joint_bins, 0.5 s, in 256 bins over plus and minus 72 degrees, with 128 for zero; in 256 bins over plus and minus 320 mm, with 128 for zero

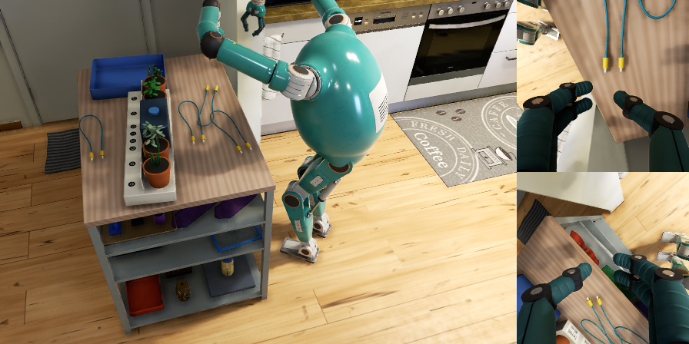R joints 94 76 -50 114 92 -98 -123, 486 -238 202, 21 0 -98, -98 -7 -21, 25, tips 0 -22 145, 12 20 146, -12 20 146. L joints 123 42 -84 80 -71 85 82, 534 16 183, 0 -7 -100, 95 32 -2, 25, tips 0 22 146, 12 -20 146, -12 -20 146. Torso joints 429. Base. Camera -442 1606 1293, 30 -65 -70, -90 -45 2

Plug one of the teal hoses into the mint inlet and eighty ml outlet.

128 128 128 128 128 128 128 51 128 128 128 128 128 128 128 128 128 115 125 122 129 118 115 129 51 128 128 128 128 128 128 128 128 128 128 128 128 128
